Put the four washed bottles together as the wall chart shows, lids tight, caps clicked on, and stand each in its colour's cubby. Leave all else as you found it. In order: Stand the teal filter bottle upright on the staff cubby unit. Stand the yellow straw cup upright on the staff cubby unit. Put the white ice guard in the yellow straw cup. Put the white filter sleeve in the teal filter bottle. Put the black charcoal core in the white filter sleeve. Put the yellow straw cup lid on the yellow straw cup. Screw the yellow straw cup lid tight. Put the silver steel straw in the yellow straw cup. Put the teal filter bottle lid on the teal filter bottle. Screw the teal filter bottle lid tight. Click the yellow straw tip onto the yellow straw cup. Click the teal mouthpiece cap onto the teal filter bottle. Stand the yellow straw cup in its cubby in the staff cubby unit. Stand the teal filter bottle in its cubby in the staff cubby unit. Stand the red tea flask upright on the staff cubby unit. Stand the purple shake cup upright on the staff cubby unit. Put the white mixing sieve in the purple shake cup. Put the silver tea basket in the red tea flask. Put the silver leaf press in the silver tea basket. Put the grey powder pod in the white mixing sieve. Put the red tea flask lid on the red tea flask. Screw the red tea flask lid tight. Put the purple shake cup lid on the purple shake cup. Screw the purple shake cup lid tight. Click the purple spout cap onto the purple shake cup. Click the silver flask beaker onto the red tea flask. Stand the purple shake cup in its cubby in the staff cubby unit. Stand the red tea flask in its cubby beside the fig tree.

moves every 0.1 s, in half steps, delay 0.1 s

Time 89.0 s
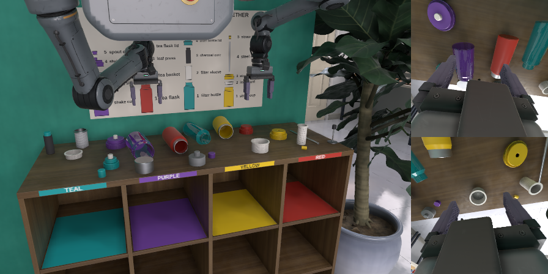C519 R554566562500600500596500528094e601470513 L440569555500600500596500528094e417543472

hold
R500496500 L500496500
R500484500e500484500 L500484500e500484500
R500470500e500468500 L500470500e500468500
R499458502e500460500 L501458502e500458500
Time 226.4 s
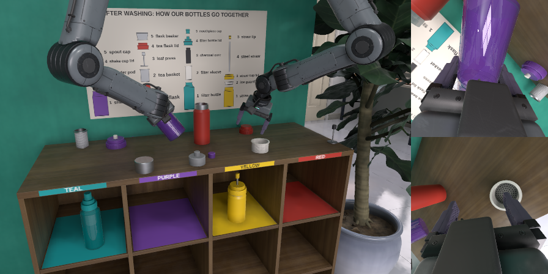C519 R548594545485592537597522486094e610508462 L457582551492536593413543476080e427519431

R544528485479442463500 L526538555511524578500
R535522487481454472500 L521534543508518562500
R515514490488476484500 L508520523503510534500
L502506507499502510500
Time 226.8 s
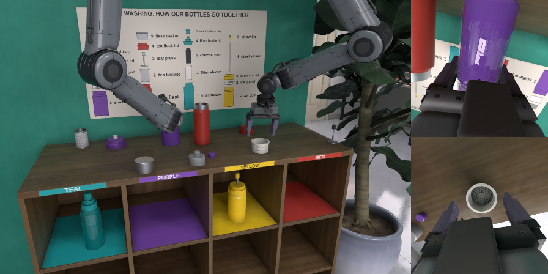C519 R555599543496598522598500518094e614508472 L462588561491526596400501491080e435522446

R499500498498500499500
R500500500
hold
R500502500
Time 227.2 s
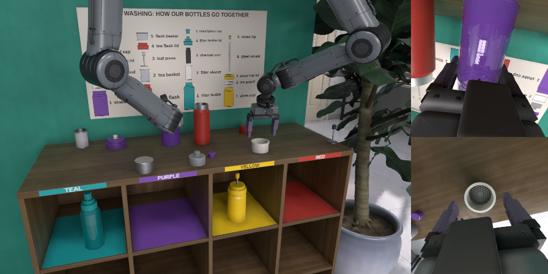C519 R555599542496598521598500518094e613508472 L462589560491526596400500491080e435522446

R500514500
R500526500
R498528499499500502500 L499506502
R500526500 L499512502
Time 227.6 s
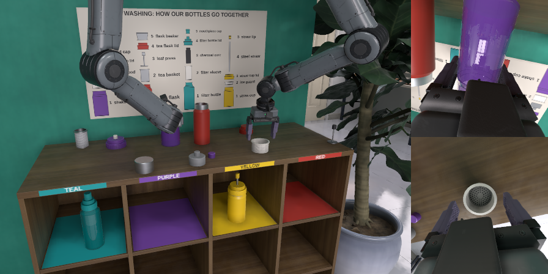C519 R555604542496598521598500518094e612509473 L462589560491526596400500490080e436523446

R500518500 L499512502
R498510499500500500460 L499510502498500499514
R500504500498500499460 L500506500
R500502500500500500460
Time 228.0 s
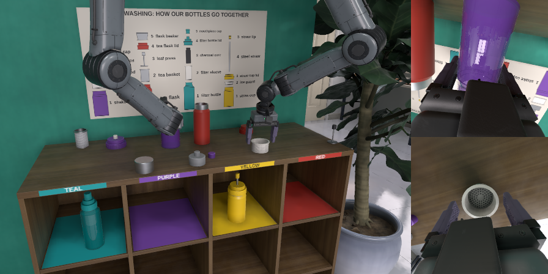C519 R555607542496598520598500518092e611510474 L462591561491527596400500491080e437523447

R500500500500500500460
R501500498500500500460
R500500500500500500490
R498494499500500500490 L501500498
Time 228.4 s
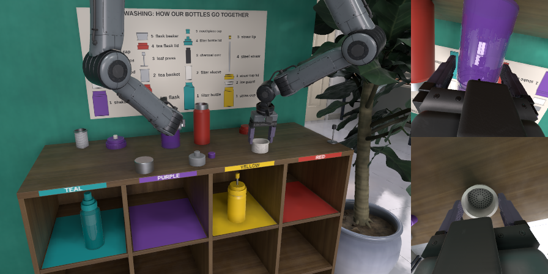C519 R555607542496598520598500518074e611510474 L462592561491527596400500491094e437523447

R485468502498498499490 L500496484
R466440503499496498500 L502490463501500498500
R437428501497494497500 L500482440500498492500
R415428499497492497500 L493476428500492479500
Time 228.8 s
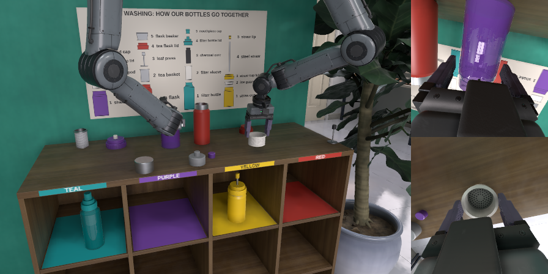C519 R548596543496598519598500521074e608511472 L462589553491527596401503490094e434522441

R403428498497488497500 L471466432501480451500
R403430498497486497500 L455460444503468422500
R402430500497484497500 L449460461502460411500
R402432500497482497500 L451460476502458411480
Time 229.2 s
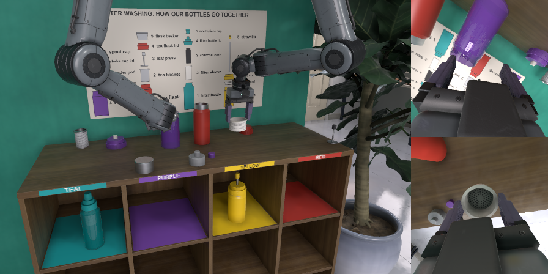C519 R526580542497599516595498531074e592519473 L454581540486533593420551470094e429517424

R401434504498480499500 L448462492501454413500
R398438509500478500500 L444470501501450415500
R394444516500474500500 L439478512500446417500
R392452524499472502500e396510537 L432488520499444421500e527504491
